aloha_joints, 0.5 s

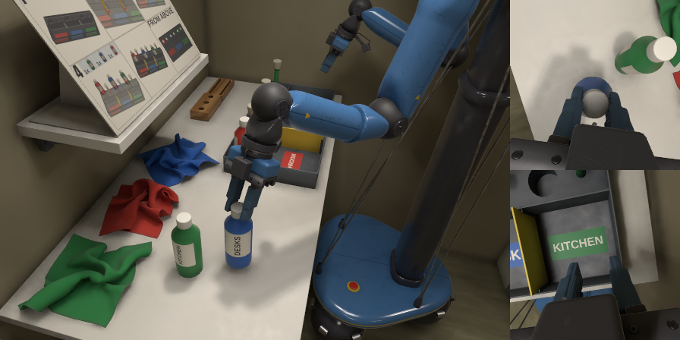R joints 15 -28 139 6 -90 -14, 332 -260 168, 37 0 -93, -1 -100 0, 36. L joints 40 10 105 -10 -93 22, 426 555 175, 17 36 -92, 90 -44 0, 30. Torso joints 767. Base. Camera 275 1080 704, 18 -77 -62, -97 -25 3
[0.698, 0.168, 1.838, -0.167, -1.626, 0.380, 0.32, 0.265, -0.481, 2.429, 0.099, -1.579, -0.239, 0.38, 0.767, 0.000, 0.000, 0.000]

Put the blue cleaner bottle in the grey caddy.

[0.635, 0.140, 2.084, -0.121, -1.818, 0.234, 0.00, 0.268, -0.482, 2.429, 0.101, -1.577, -0.242, 0.38, 0.767, 0.000, 0.000, 0.000]
